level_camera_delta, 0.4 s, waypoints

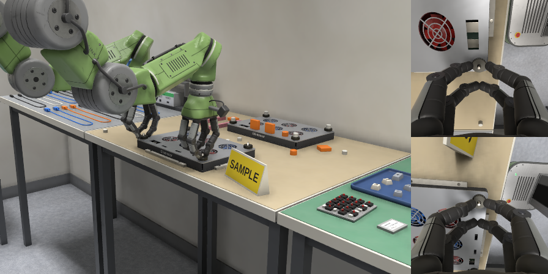R -17 335 1104, -4 100 4, -68 0 -73, 10, tips 18 -12 144, 18 14 145, -18 3 141, -18 -11 143. L -193 338 1306, -1 100 2, -78 1 -63, 19, tips 19 16 147, 18 -18 146, -18 -6 142, -18 6 142. Base. Camera 382, 0 26 97, 100 -1 0

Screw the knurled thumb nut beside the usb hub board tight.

R514502505499604500490t500506498i500486494m500498499r500506497 L515501503500603500485t500485494i500521492m500507497r500493496 B500500500
